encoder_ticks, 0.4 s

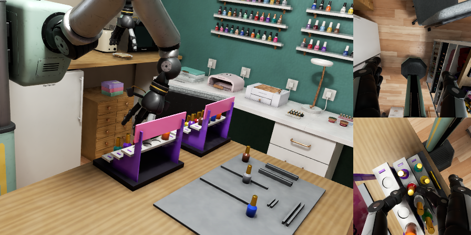R joints 25 129 -48 138 -67 26 49, 152 -468 985, -32 14 -94, 44 90 -2, 19, tips 0 -21 145, 23 83 143, 0 16 146, -23 87 141. L joints 134 7 -128 78 -71 49 -116, 585 79 1158, 0 0 -100, 0 -100 0, 126, tips 0 76 145, 23 -74 147, 0 -74 147, -23 -74 147. Torso joints 733. Base. Camera -537 -1091 1397, 77 54 -34, 61 -78 14
2334,3513,1497,3614,1281,2349,2600,19,0,-21,145,23,83,143,0,16,146,-23,87,141,3578,2128,596,2930,1237,2608,725,126,0,76,145,23,-74,147,0,-74,147,-23,-74,147,733,0,0,2048

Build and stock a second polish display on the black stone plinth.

2347,3550,1531,3618,1260,2401,2589,22,0,-21,144,23,99,131,0,18,146,-23,101,131,3578,2129,597,2932,1237,2608,725,126,0,76,145,23,-74,147,0,-74,147,-23,-74,147,733,0,0,2048
